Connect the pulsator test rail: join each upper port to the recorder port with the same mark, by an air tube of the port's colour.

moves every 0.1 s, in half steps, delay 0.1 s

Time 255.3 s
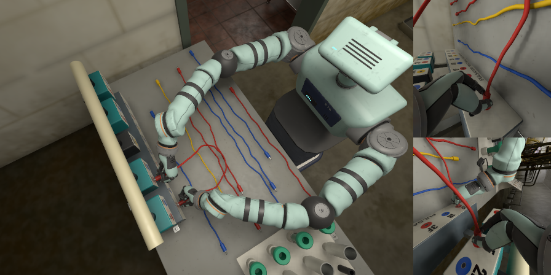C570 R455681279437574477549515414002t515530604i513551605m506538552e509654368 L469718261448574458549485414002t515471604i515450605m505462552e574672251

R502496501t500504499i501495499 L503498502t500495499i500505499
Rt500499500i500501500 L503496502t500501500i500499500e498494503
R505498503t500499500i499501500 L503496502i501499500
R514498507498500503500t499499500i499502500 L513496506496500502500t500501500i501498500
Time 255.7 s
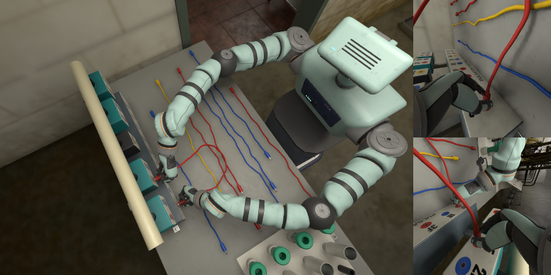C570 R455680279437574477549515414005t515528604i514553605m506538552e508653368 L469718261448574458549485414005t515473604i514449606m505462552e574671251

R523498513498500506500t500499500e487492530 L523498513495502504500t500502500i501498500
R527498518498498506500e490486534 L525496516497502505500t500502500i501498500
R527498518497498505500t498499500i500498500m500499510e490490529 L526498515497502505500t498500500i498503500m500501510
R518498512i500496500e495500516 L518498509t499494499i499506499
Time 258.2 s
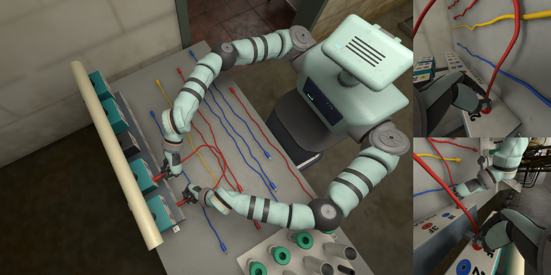C570 R457680280435571475550515414000t516532603i514547604m506537553e507653372 L472718263445571456548484414000t514469603i514454604m505462553e576670249

R482508495
hold
hold
R479508496 L485504486
R476508496
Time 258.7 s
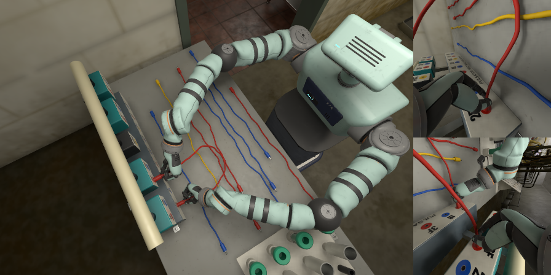C570 R458680280434571474549515414000t516532603i514547604m506537553e507653372 L472718263445571456548484414000t514469603i514454604m505462553e576670249

R477508495 L485504486
R480508494m500501499 L486504488i503520490
R493504500t499513495i502486494m500500501 L496502495t500486495i502514494m500500502
R506500506t497501500i499499499m500500504 L504498501t499498499i500500499m500500504
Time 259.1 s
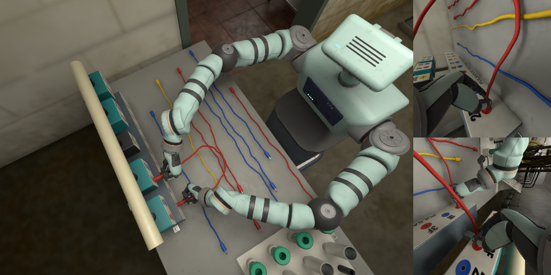C570 R458680280434571475549515414000t516532603i514547604m506537553e507653371 L472718263445571456548484414000t514469603i515454604m505462553e575671249

R508498505t497492502i498508501m500500506 L507498504t498507501i498491501m500502507
R508496505t497490502i498509501m500500505 L507494504t498509501i498489501m500501507
R510492507t498490501i499509501 L507492504t498509501i498489501
R512486508t499495500i499504500m499500502 L510486507t499505500i499495500m500499503
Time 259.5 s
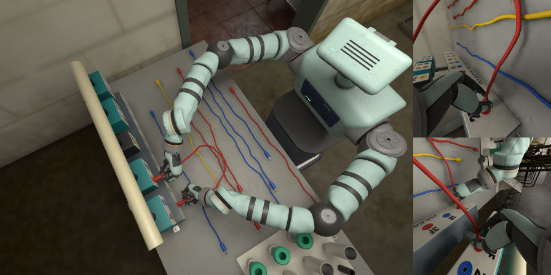C570 R458681280434571475549515414010t513523605i513555605m506537559e505651376 L473718263445571456549484414010t513476604i513444605m505464561e577668247

R512472508t500499500i500501500m499500502 L513474506t500501500i500499500m500500502
R510462507 L511462505i500501500e503480499
R509462504m500500502 L508460505
R507466504 L507466504
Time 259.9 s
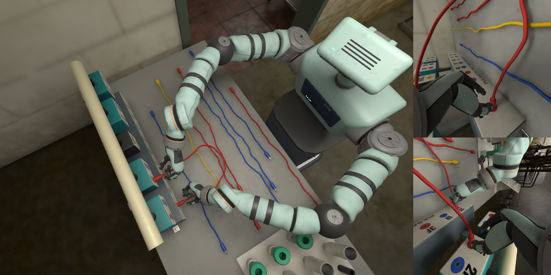C570 R460674281434571475549515414012t513522605i513557605m505537561e506648377 L475712264445571456549484414012t512478604i513443605m505464563e579663246

R503478502 L503478502
Rm500500501
hold
R503498502 L503498502
hold
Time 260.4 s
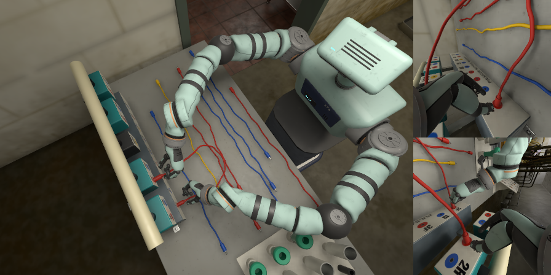C570 R460672281434571475549515414012t513522605i513557605m505537562e507647377 L475709264445571456549484414011t513478604i513443605m505464563e579662246

hold
R505498503
hold
hold
hold
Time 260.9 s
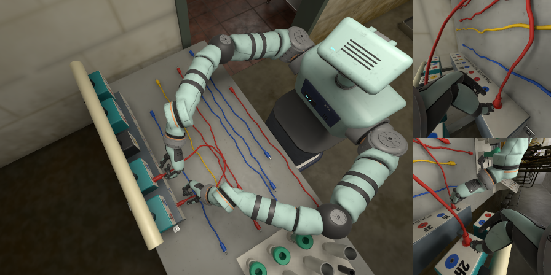C570 R460672282434571475549515414012t513522605i513557605m505537562e507647377 L475709264445571456549484414011t513478604i513443605m505464563e579662246

R513492513 L509484504
R525488528e495484530 L516470508
R539478547e494474553 L525450514
R549474561 L531432515
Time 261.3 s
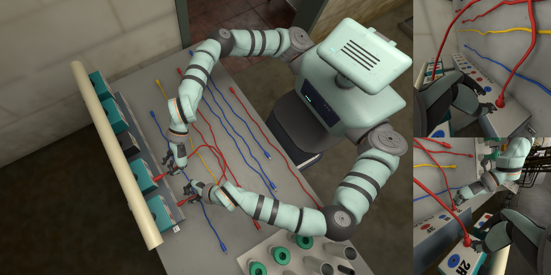C570 R464670285434571475549515414012t513522605i513557605m505537562e506644381 L477705265445571456549484414011t513478604i513443605m505464563e580660245

R545476558 L532420516
R535482545 L531412515e521456497
R522490524 L527406513e519450503
R509494508 L524402511
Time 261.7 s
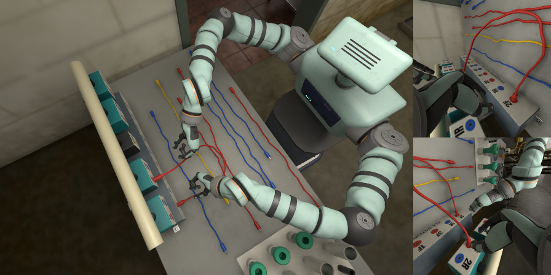C570 R472666296434570475549515414012t513522605i513557605m505537562e506639396 L483687268445571456549484414011t513478604i513443605m505464563e586650243

R503496502 L521406511
L518416509
L512440508
L508468505
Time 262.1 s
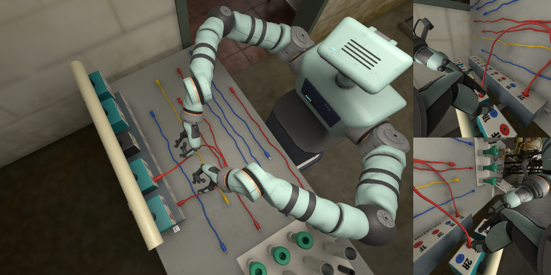C570 R473666297434571475549515414012t513522605i513557605m505537562e506638397 L487668270445571456549484414011t513478604i513443605m505464563e589640245

R502498501 L505486503
hold
hold
hold
B499500500
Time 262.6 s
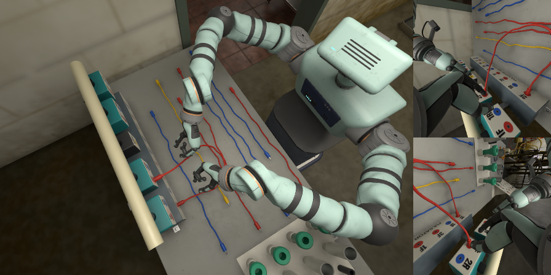C570 R472666297434571475549515414012t513522605i513557605m505537562e506638397 L488666270445571456549484414011t513478604i513443605m505464563e590638245

B491501501
L503496502 B480503502
B474504502
B479503501
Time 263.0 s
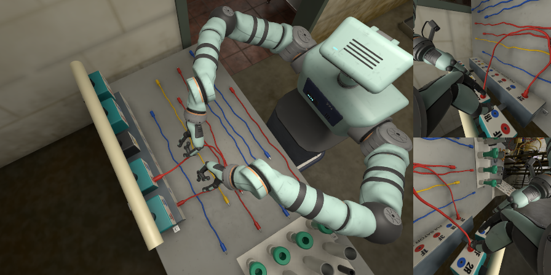C570 R479666299434571475549515414012t513522605i513557605m505537562e513638400 L494666272445571456549484414011t513478604i513443605m505464563e597638248

hold
hold
L480514494501500498500
hold
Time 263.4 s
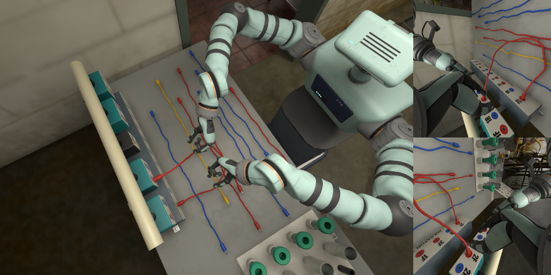C570 R481667299435571475549515414012t513522605i513557605m505537562e514639399 L496667273446571456549484414011t513478604i513443605m505464563e599639249

hold
hold
hold
hold
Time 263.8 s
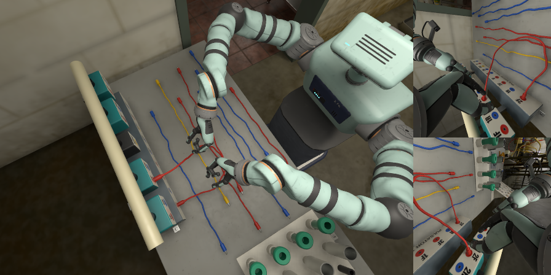C570 R483665300434571474549515414012t513522605i513557605m505537562e515638400 L498665274445570456549484414011t513478604i513443605m505464563e599638249

hold
hold
R498496511499506502500 L505496496499494502500
R493498522499514502500 L508498488501486503500
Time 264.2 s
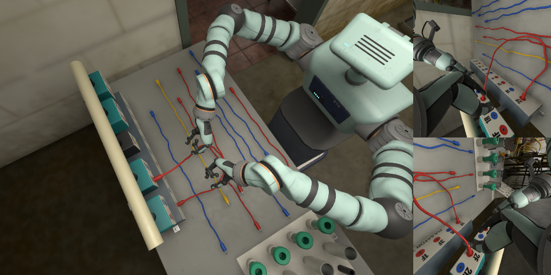C570 R481666300434571475549515414012t513522605i513557605m505537562e514638400 L497666273445571455550484415011t513478604i513443605m505464563e599639249

R482502531497522501500 L510502478501478503500
R471506541497530501500 L507506467501470503500
R465508546496536502500 L508508462499464504500
R465508549496538502500 L509508461499462504500
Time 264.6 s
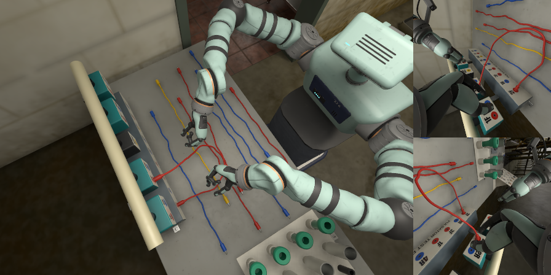C570 R476668308430570487531514406012t513522605i513557605m505537562e515637405 L498668267453570446565486426011t513478604i513443605m505464563e601637248

R465508549496538502500 L509506461499464504500
R465506549496538502500 L509506461499464504500
R464506548497538501500e505492508 L509508461499462504500
R464508548499536502500e504494505 L509508461499462504500
